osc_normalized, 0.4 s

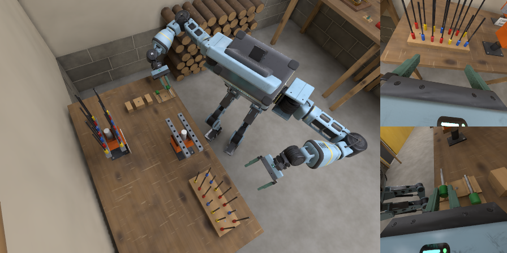R 341 -400 818, 28 85 -44, 92 -37 -11, 21. L 514 312 894, 72 -38 -57, -47 -88 0, 110. Base. Camera 948 182 1876, -40 -25 -88, -63 78 7

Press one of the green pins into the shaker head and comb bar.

[0.177, 0.241, 0.110, 0.157, 0.391, -0.005, 1.00, 0.000, 0.000, 0.000, 0.000, 0.000, 0.000, -1.00, 0.000, 0.000, 0.000]
